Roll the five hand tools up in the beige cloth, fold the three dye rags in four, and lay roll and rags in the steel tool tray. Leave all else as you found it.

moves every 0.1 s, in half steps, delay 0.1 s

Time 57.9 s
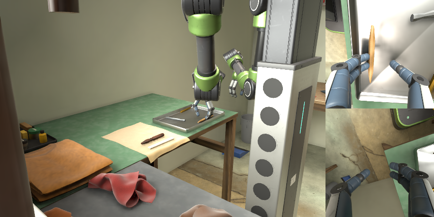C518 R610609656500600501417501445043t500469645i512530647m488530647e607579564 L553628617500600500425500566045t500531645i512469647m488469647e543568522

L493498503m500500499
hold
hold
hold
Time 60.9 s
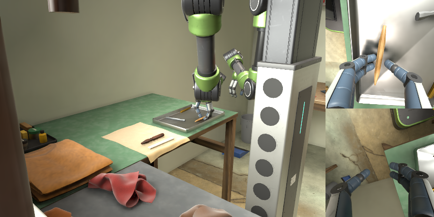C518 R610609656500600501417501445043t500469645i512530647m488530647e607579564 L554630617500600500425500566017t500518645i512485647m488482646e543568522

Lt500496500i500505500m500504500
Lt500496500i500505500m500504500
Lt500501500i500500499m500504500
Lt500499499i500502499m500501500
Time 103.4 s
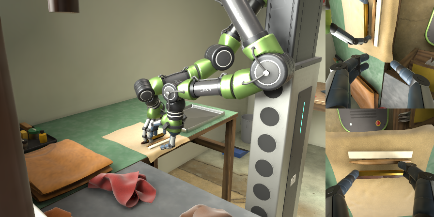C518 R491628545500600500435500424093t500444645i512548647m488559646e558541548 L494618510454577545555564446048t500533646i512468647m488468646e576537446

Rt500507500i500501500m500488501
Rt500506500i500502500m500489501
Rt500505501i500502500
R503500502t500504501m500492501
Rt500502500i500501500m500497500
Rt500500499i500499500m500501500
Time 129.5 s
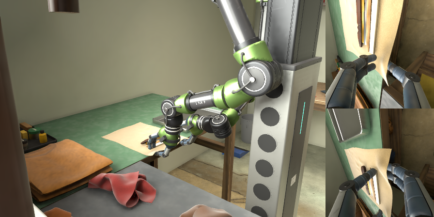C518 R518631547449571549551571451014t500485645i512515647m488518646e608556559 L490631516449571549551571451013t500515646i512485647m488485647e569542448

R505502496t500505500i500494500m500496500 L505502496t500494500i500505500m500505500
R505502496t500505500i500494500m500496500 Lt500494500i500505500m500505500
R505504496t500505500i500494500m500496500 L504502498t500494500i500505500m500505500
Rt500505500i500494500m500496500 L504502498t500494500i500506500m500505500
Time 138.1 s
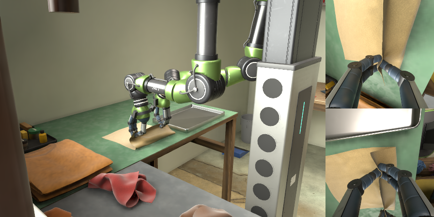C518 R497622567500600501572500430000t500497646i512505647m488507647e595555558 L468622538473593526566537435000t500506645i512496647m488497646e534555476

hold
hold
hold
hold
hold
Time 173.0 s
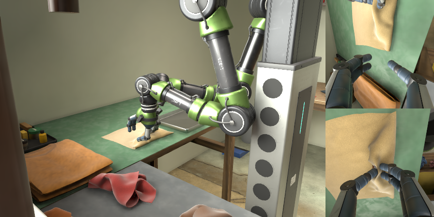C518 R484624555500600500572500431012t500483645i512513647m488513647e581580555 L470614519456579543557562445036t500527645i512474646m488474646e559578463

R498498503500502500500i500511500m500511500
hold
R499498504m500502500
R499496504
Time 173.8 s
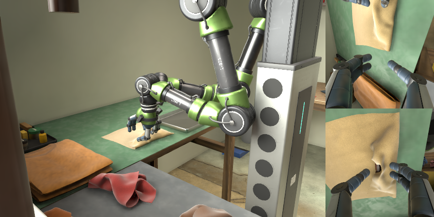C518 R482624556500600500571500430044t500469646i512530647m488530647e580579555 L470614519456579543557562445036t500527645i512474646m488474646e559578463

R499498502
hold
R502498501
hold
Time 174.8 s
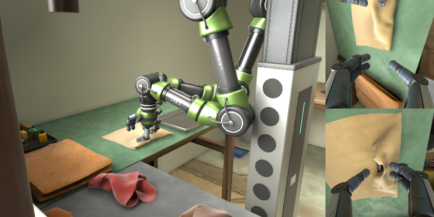C518 R482624557500600500571500430044t500469646i512530647m488530647e579579555 L470614520455578543552562442043t500530645i512471646m488470646e558578463

R489500519 L475496515480536522500
R488500521 L474494516480536522500
R488500521 L474494516479538524500
R488500521 L476496517480538522500
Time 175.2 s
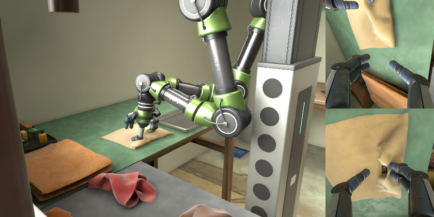C518 R480624560500600500571500430044t500469646i512530647m488530647e578579556 L465614522455578544532560427043t500531645i512470646m488470646e554579463

R488500521 L474496516479538524500
R488500521 L474496516480536522500
R488500521 L475496515479536524500
R488500521 L477496516480536522500
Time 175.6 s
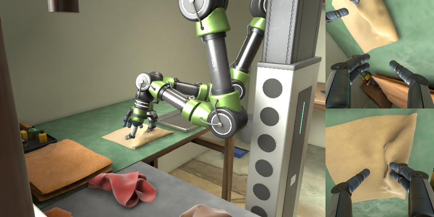C518 R477624564500600500571500430044t500469646i512530647m488530647e575578557 L461613525454577545508553416043t500531645i512470646m488470646e551580463

R490500522 L476496517480538522500
R491498523 L476496520478538519500
R494496527 L477500523477540513500
R494494530 L479502524474540509500
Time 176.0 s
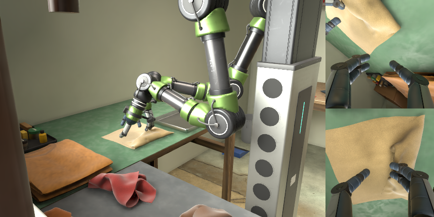C518 R475624567500600500571500430044t500469646i512530647m488530647e574577557 L456613528455577545483542411043t500531645i512470646m488470646e549581464

R495494533 L479502524474540506500
R495494533 L479502524473540503500
R496494534 L479502527473540503500
R497494532 L479502527473540503500
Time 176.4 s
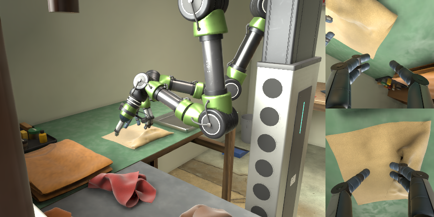C518 R474624573500600500571500430044t500469646i512530647m488530647e572577559 L453614532462582543461528412043t500531645i512470646m488470646e544582468

R497494532 L479502527474540506500
R497494532 L480504525474540506500
R495494533 L479502527474540506500
R496492534 L481504528472540505500
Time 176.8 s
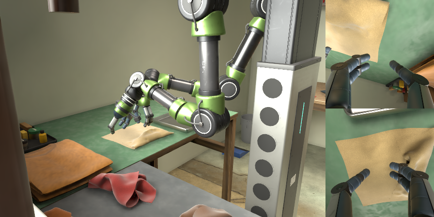C518 R473623578500600500571500430044t500469646i512530647m488530647e571576561 L449615536469587538441514421043t500531645i512470646m488470646e538583472

R496492534 L481502528473540503500
R497494532 L481504528473540503500
R496494531 L482504526475538505500
R496496531 L481504528475540505500
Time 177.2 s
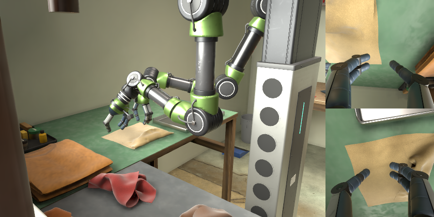C518 R472622583500600500571500430044t500469646i512530647m488530647e570576562 L446616541475592530424501435043t500531645i512470646m488470646e533584477

R495496528 L482506529476540503500
R496500527 L483508532478542500500
R494502523 L485510533482544498500
R495504518 L486512534483546496500
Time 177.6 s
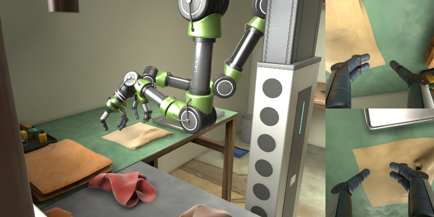C518 R471622588500600500571500430044t500469646i512530647m488530647e569575564 L442617545480595522411492455043t500531645i512470646m488470646e529584481

R495504518 L487512533485546494500
R496504517 L489514534485544494500
R496506517 L488514535486544495500
R496506517 L488514535486544495500
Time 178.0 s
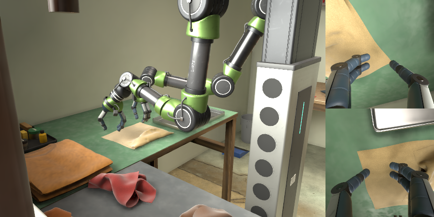C518 R470623592500600500571500430044t500469646i512530647m488530647e567574565 L440619551489598517402492480043t500531645i512470646m488470646e524583486

R496504517 L488512535485546494500
R496504517 L488514535485546494500
R494504515 L488512535485546494500
R493504517 L488514535486544495500
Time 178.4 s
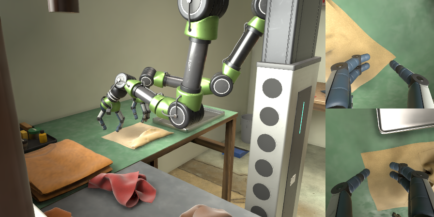C518 R469624594500600500571500430044t500469646i512530647m488530647e566574566 L438622557495599510400495507043t500531645i512470646m488470646e519582491

R494504515 L489512534486542495500
R498504513 L491510528489534495500
R499504509 L496506519492524497500
hold
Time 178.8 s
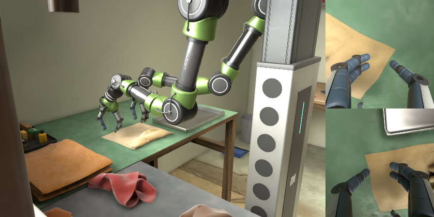C518 R467625597500600500571500430044t500469646i512530647m488530647e565573567 L436625562500600502405499531043t500531645i512470646m488470646e514581496

L502500504
L502498501500502500500
hold
hold
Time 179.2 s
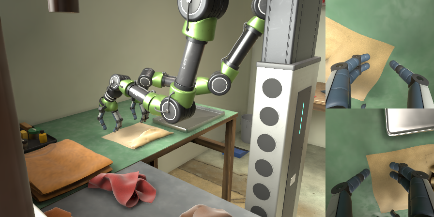C518 R467625598500600500571500430044t500469646i512530647m488530647e565573567 L436625564501600500407501536043t500531645i512470646m488470646e513580497

hold
R503502499 L504502498
R505508496 L506508495
R506516495500498500500 L508516491
R506520492 L511520488
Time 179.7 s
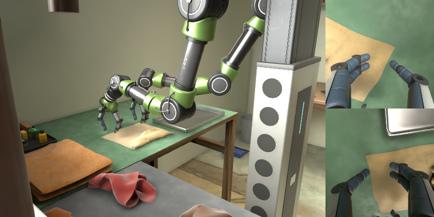C518 R467626597500600500571500430044t500469646i512530647m488530647e565573567 L436626563501600500407501536043t500531645i512470646m488470646e513580497

R506520492 L512520489
R505516493 L511518491499500502500
R505510496
hold
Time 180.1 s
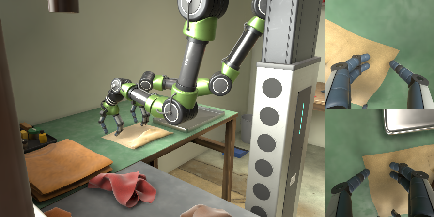C518 R468629596500600500572500431044t500469646i512530647m488530647e565573567 L437629561501600500407501536043t500531645i512470646m488470646e515581495

hold
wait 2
R501500498 L501500498
R501502498 L501502498502500501500
L503504499
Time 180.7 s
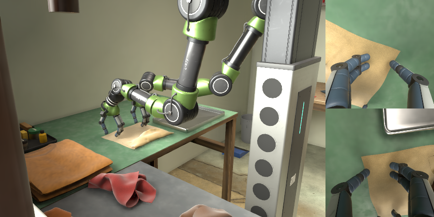C518 R468630596500600500572500431044t500469646i512530647m488530647e566573567 L437630561500600500407500536043t500531645i512470646m488470646e515581495

R501504498 L503504499
R501504498502502501500 L503504499
R502504501 L503504499
R502504501 L503504499
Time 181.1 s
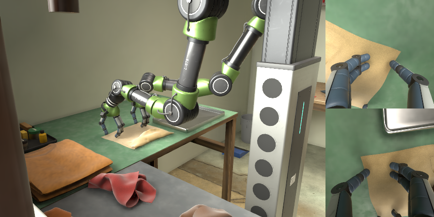C518 R468631596500600500572500430044t500469646i512530647m488530647e566573567 L437631561500600500407500536043t500531645i512470646m488470646e516581494

hold
R503500499
hold
L500498500
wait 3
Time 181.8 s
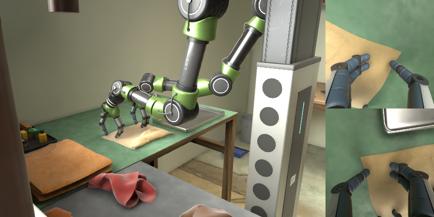C518 R468631596500600500571501430044t500469646i512530647m488530647e566573567 L437631561500600500407500536043t500531645i512470646m488470646e516581494

L503500499
R503502499 L503502499
R503504499 L503504499
R502506501m500501500 L503506499
hold
Rm500501500
hold
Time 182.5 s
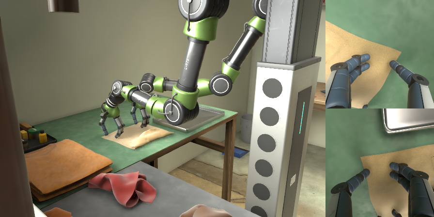C518 R468631596500600500571501430044t500469646i512530647m488530647e565573567 L438631561500600500407500536043t500531645i512470646m488470646e516581494

Rt500500499
R503504499 Li500500501m500500501
Ri500499500 Lt500501501
hold
Li500499501
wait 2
Rt500504500i500495500m500496500 Lt500495500i500505500m500505500
R503506499 L503504499t500494500
Rm500496500 Li500505500m500506500
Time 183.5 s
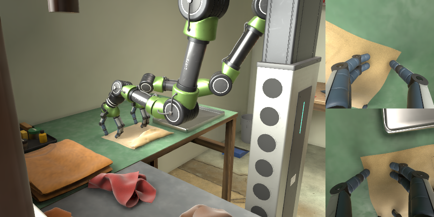C518 R468631596500600500571500430043t500470645i512530646m488530646e565573567 L437631561500600500407500536042t500530646i512471647m488471647e515581494

Rt500504500i500496500m500496500 Lt500494500i500505500m500506500
Rt500504501i500496501m500496501 Lt500494500i500505500m500506500
Ri500496501 Lt500494500i500505500m500506500
Rt500504500i500496500m500496500 L501506498t500494500i500505500m500506500
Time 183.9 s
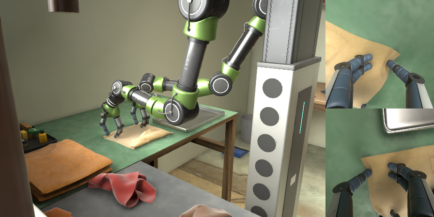C518 R468631596500600500571500430034t500475645i512525646m488526646e565573567 L438631561500600500407500536029t500523646i512476647m488477647e516581494

R502506501t500505500i500495500m500495500 Lt500494500i500505500m500506500
Rt500505500i500495500m500495500 Lt500495500i500505500m500506500
Rt500505500i500495500m500495500 Lt500495500i500505500m500506500
Rt500505500i500495500m500495500 Lt500495500i500506500m500506500
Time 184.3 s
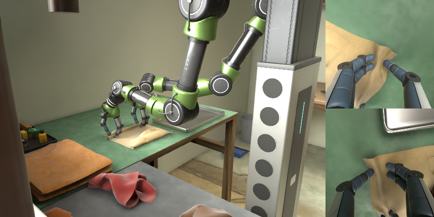C518 R468631596500600500571500430024t500480645i512521647m488522647e565573567 L438631562500600501407500536018t500516646i512481647m488481647e515581494

Rt500505500i500495500m500495500 L501504498t500495500i500506500m500506500
Rt500505500i500495500m500495500 Lt500495500i500506500m500506500
Rt500505500i500495500m500495500 Lt500495500i500506500m500507500
Rt500504500i500495500m500495500 Lt500495500i500506499m500507499
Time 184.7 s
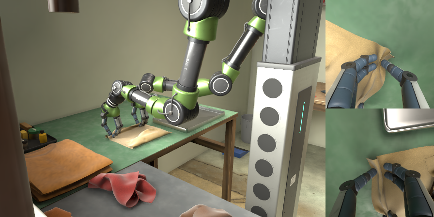C518 R468631596499600500571501430014t500485645i512516646m488517647e565573567 L438631562500600501407500536007t500510646i512487647m488486647e515581494

Rt500504500i500495500m500495500 Lt500495500i500506499m500507499
R504508501t500504500i500495500m500495500 Lt500495500i500506500m500507499
Rt500504500i500495500m500495500 Lt500495500i500505500
R504506501t500504500i500495500m500495500 L501506498t500500499i500506499m500504499
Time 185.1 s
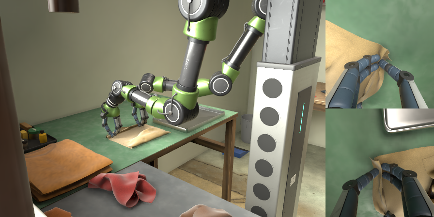C518 R468631596499600500571501430003t500491645i512511646m488511646e565573567 L438631562500600501407500536000t500506646i512491647m488491647e515581494

Rt500504500i500496500m500495500 Lt500500499i500508499m500502499
Rt500504500i500495500m500495500 L501506498t500492496i500507497m500508497
Rt500505500i500495500m500494500 Lt500485493i500511495m500512495
Rt500500499i500494500 Lt500479490i500514493m500516493
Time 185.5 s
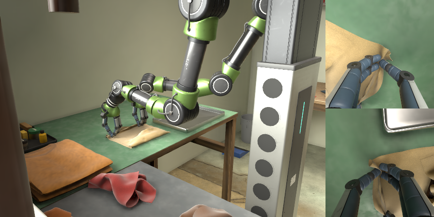C518 R468631596499600500571501430000t500493646i512507647m488508647e565573567 L438631562500600500407500536000t500506646i512494647m488492647e515581494

Rt500505498i500496498m500495498
R504508501t500512494i500491495m500490495 Li500515493
R503506502t500519491i500487493m500486493
Rt500520490i500485493m500485493 Lt500482490
Rt500519490
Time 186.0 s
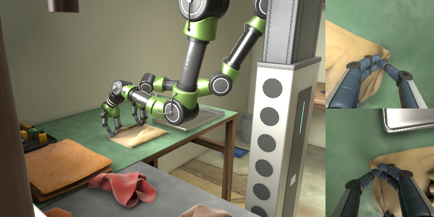C518 R468631596499600500571501430000t500494646i512506647m488506647e565573567 L438631562500600500407500536000t500504646i512493647m488493647e515581494

hold
R504506501
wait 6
R504504501 L501502498
R504500501 L501498498
R506494499 L502492497
R507488497 L505484496
R508480496 L506478495
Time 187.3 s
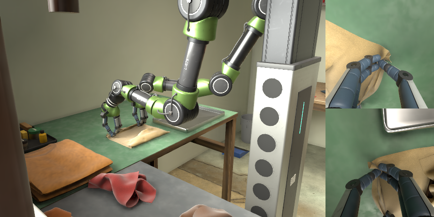C518 R468631596500600500571501430000t500494646i512505647m488506647e566573567 L438631562500600500407500536000t500504646i512494647m488493647e516581494

R508474496498500499500 L508474496
R506472495 L507472497
R505472496 L507474497
R505474496 L507474497
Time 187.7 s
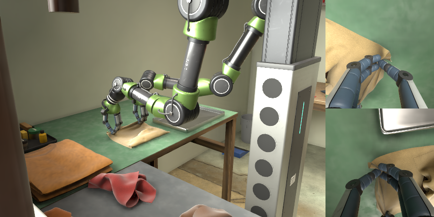C518 R469627595500600500571500430000t500494646i512505647m488506647e566574566 L439627561500600500407500536000t500504646i512494647m488493647e516581494

R505476496 L507476497
R505482496 L504482498
R504486498 L504486498
R504492498
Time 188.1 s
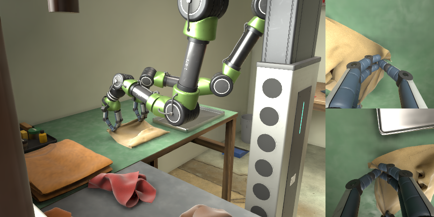C518 R469624594500600500571500430000t500494646i512505647m488505647e567574566 L439623561500600500407500536000t500504645i512494647m488493647e516581494

hold
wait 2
R504496498 L504494498
R507490497502500501500 L505490496
R513482492503500502500 L510482492
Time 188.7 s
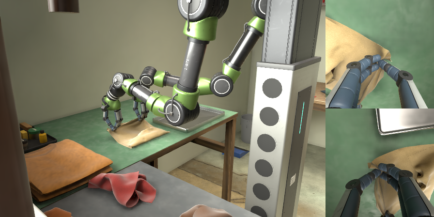C518 R469623594500600500571500430000t500494646i512505647m488505647e567574566 L439623560500600500407500536000t500504645i512494647m488493647e516581494

R516476487 L514476490501500503500
R519472484505500503500 L518470488
R521468483505500503500 L519468486
R521466483504500505500 L520468485502500501500
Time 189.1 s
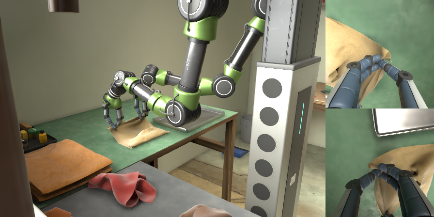C518 R471620593499600501571502430000t500494646i512505647m488505647e569575565 L441619559499600501407499536000t500504645i512494647m488493647e518582492

R521466483504500505500 L520468485502500501500
R522468481505500506500 L520468485503500502500
R524470480505500506500 L521470483502500504500
R525472478507500505500 L524472480502500504500
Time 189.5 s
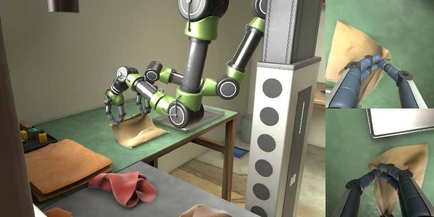C518 R474614590496600504571506430000t500495646i512505647m488505647e573577563 L444614557498600502407498536000t500504645i512494647m488493647e520582490

R526472477507500507500 L526474477502500504500
R527474475507500507500 L526474477503500502500
R527476475507500507500 L527476475505500503500
R529478476507500507500 L527476475
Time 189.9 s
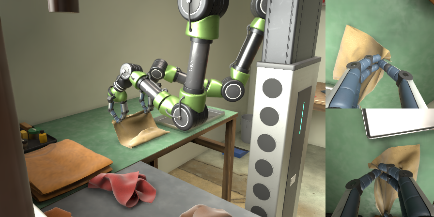C518 R478610586492599508571511431000t500495645i512505647m488505647e578579561 L448610553496600503407495536000t500504645i512494647m488493647e524583487

R529480476507500507500 L529478476504500505500
R530484474509500508500 L529480476504500505500
R531486473509500508500 L531484473504500505500
R530488470509500508500 L529488472
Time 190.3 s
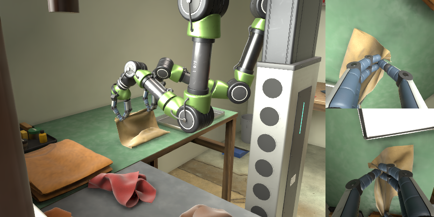C518 R482606582488598512570517431000t500495645i512505647m488505647e584581559 L452606549493600506407492536000t500504645i512494647m488493647e528584482

R532490471509500508500 L530492470504500505500
R532494471509500508500 L530494470
R532496471509500508500 L532496471504500505500
R531500473509500508500 L531500473505500503500
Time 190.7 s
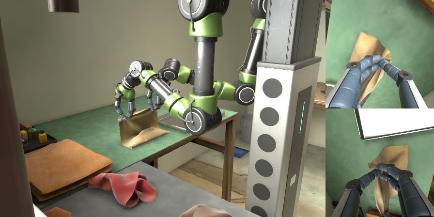C518 R487605577483597517569524432000t500495645i512505647m488505647e591582558 L456605545491599508407489536000t500504645i512494647m488493647e534584476

R531506473507500507500 L531506473505500503500
R529510472507500507500 L529508472505500503500
R529514472507500507500 L529512472504500505500
R529516472509500508500 L529514472
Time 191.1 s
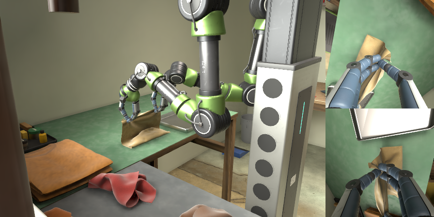C518 R492606573479595522568531433000t500495645i512505647m488505647e598583557 L461606540489599511408486536000t500504645i512494647m488493647e540583470

R530516474509500508500 L530518474504500505500
R530520474509500508500 L527520475
R527522475506500509500 L527522475503500502500
R526526477507500507500 L526524477503500502500
